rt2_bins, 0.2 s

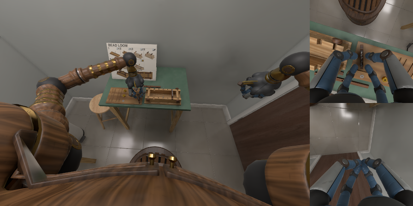R 556 -510 218, 27 -15 -95, 72 -62 31, 5, tips 0 -13 178, 11 0 179, 0 12 178, -12 0 178. L 576 202 66, -17 -7 -98, -90 42 13, 39, tips 0 30 179, 29 0 178, 0 -29 179, -29 0 179. Base. Camera 104 7 731, 52 6 -85, 12 -99 0

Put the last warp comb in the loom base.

0 128 128 128 128 128 128 255 128 128 128 128 128 128 128 128 128 128 128 128 128 128 120 128 128 128 204 128 128 128 128 128 128 128 128 128 128 128 128 128 128 128
